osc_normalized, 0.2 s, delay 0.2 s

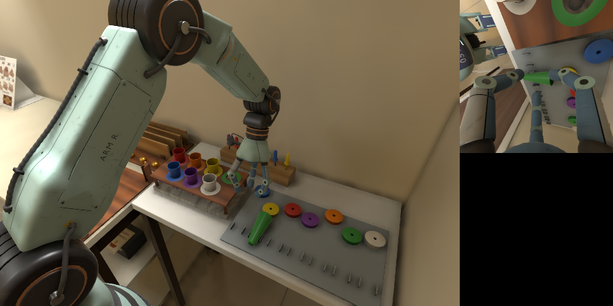R 434 -12 120, -34 -8 -94, 79 -57 -23, 46, tips 0 -31 147, 27 16 147, -27 16 147. Base. Camera 11 -340 644, 59 55 -60, 65 -76 -5

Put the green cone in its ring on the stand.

[0.038, -0.117, -0.039, -0.080, 0.085, -0.129, 0.36, 0.000, 0.000, 0.000, 0.000, 0.000, 0.000, 0.000, 0.000, 0.000, 0.000, 0.000, 0.000]
